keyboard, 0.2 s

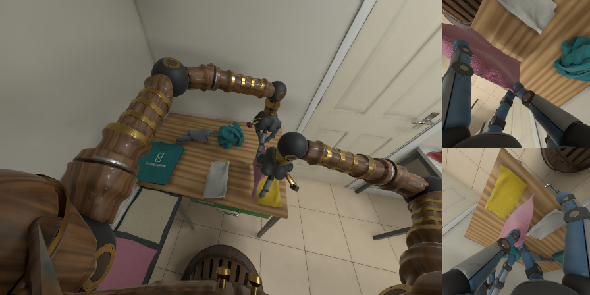R 211 594 366, 2 96 29, -94 -8 32, 0, tips 0 -4 181, 115 0 177, -7 12 182, -116 0 177. L 226 595 571, 0 100 -2, -94 0 33, 0, tips 0 4 181, 126 0 173, -2 -14 183, -115 0 177. Base. Head 11 49. Camera 1674, 0 76 65, 100 0 0

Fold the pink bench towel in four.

R> a9 f3 s5 k1 e4 L> d6 f3 s5 e4
